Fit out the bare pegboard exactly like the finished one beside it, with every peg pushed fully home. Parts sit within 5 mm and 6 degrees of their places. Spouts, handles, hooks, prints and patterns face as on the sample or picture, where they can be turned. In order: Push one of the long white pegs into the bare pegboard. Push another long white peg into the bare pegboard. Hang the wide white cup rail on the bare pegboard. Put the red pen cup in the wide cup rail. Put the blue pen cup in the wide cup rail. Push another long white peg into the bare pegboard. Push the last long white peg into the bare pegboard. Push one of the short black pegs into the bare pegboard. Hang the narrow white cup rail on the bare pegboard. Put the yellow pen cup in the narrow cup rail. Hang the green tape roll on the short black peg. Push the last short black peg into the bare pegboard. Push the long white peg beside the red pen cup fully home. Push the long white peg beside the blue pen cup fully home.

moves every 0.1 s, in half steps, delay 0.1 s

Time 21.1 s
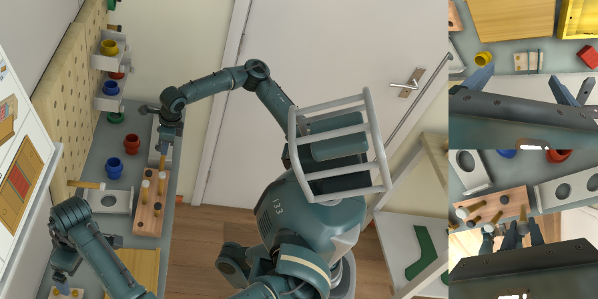C546 R494745473490600501502500600022e562690516 L458729356500600500471500404110e513689307

R446494506500500552500
R446496506501500556500
R449494508501500558500
R455492508501500558500
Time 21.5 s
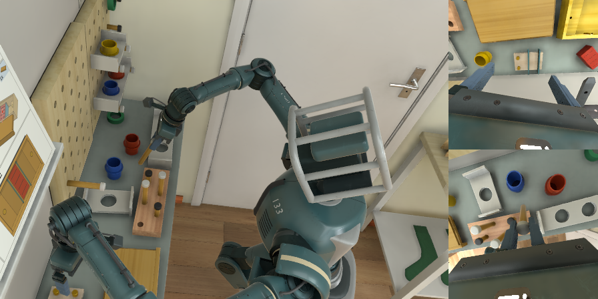C546 R485743474459591501502500600022e567692520 L457729357500600500471500404110e513689307

R457492507501500558500
R459492507501500558500e524530519
R461490509501500556500
R463486509501500558500
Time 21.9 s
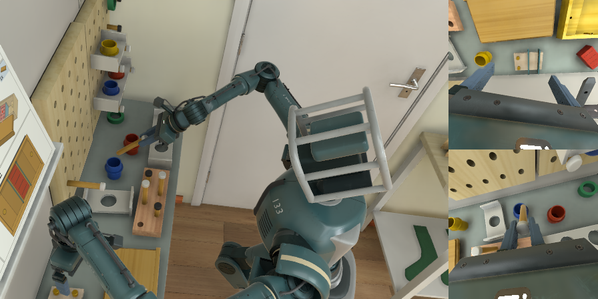C546 R476742476426567502503500600022e573698524 L458729357500600500471500404110e513689307

R465486510501500558500
R467486510501500558500
R471484512501500558500
R475484511503500554500
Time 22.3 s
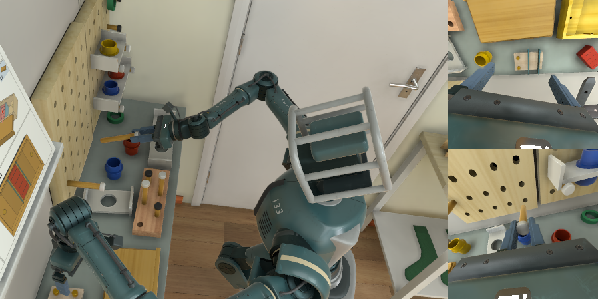C546 R468739478404527502502500600022e576714527 L457729357500600500471500404110e513689307

R481488508501500544500
R489492505502500530500
R494494503500500516500
hold
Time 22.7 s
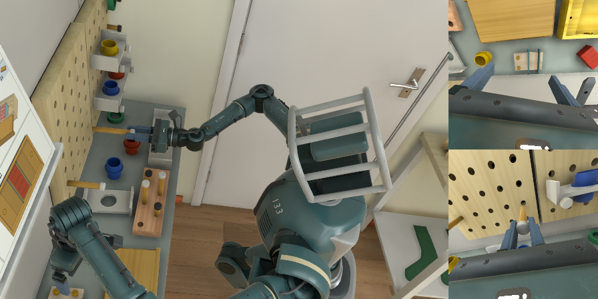C546 R465737479400501502502500600022e576724526 L457729357500600500471500404110e513689307

R500498500500500502500
hold
hold
hold
